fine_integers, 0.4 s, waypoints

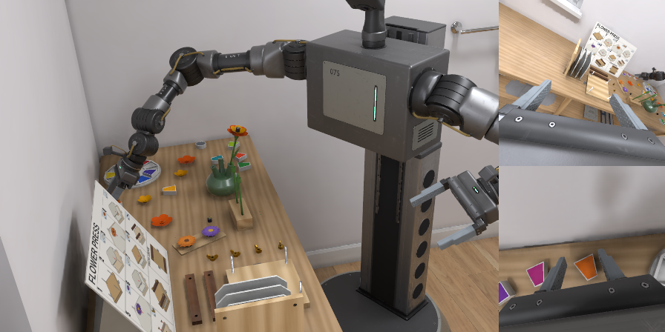R 631 -578 45, 59 -25 -77, -39 -92 0, 59. L 394 419 296, 74 -51 -44, -45 -86 24, 110. Base. Camera 1270 925 962, -56 -68 -47, -75 66 -6
63113,-57758,4507,27738,-5733,10123,5923,39417,41933,29575,23056,-3913,13190,11000,0,0,0

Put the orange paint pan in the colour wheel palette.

63044,-57709,2294,27742,-5721,10113,5923,39405,41913,29586,23056,-3916,13193,11000,16,0,1
